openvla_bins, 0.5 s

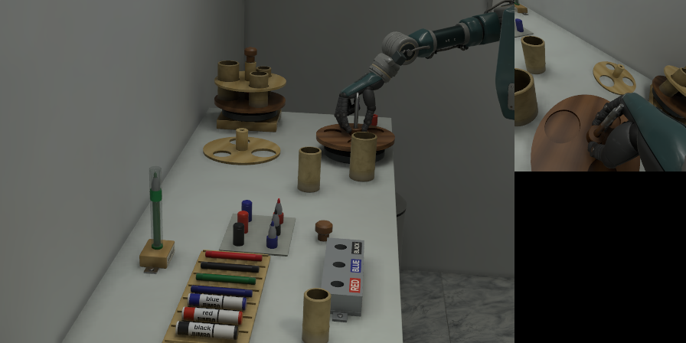R 239 -108 2096, -3 99 11, -100 -2 -1, 22, tips 15 26 124, 24 63 126, 6 62 125, -10 43 56, -22 42 51. Base. Camera 723, 2 -93 -36

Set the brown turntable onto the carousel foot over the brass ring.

128 132 130 128 128 128 18 127 119 131 129 132 129 128 132 129 128 128 128 128 128 128 128 128 128
